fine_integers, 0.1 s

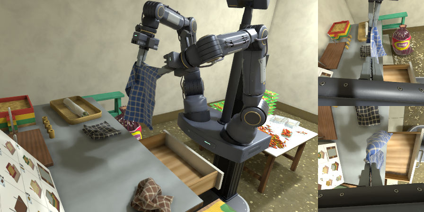R 477 -141 1176, 25 1 -97, -97 -4 -25, 3. L 476 14 1178, 14 -84 -52, -97 0 -26, 2. Base. Camera 997 675 1390, -57 -72 -39, -80 59 7
47745,-14146,117581,-21297,20371,-2676,269,47606,1440,117813,15454,-17938,11335,178,0,0,0

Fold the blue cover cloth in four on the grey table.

47949,-14790,117268,-21157,20556,-2713,539,47939,2354,117534,15802,-18104,11150,44,-10,-2,0
